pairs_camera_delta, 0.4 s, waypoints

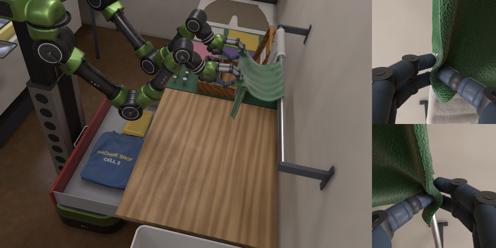R 198 -171 1206, 98 22 0, 14 -64 -76, 0, tips 0 -9 142, 12 8 146, -12 9 146. L 238 -298 1336, 95 31 1, -22 66 72, 0, tips 0 11 142, 12 -6 145, -12 -6 144. Base. Camera 2128, 9 -70 -71

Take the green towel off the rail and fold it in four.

R: position x=-112 y=+47 z=+47 rotation rx=+11.6 ry=+4.3 rz=+5.2 thumb thumb_x=+0 thumb_y=+15 thumb_z=-8 index index_x=+0 index_y=-17 index_z=-8 middle middle_x=+0 middle_y=-18 middle_z=-9 | L: position x=-65 y=+59 z=+42 rotation rx=-0.2 ry=+7.7 rz=+12.7 grip=-1 thumb thumb_x=+0 thumb_y=-16 thumb_z=-8 index index_x=+0 index_y=+15 index_z=-7 middle middle_x=+0 middle_y=+14 middle_z=-7 | base forward=+0 left=+0 turn_left=+0.0
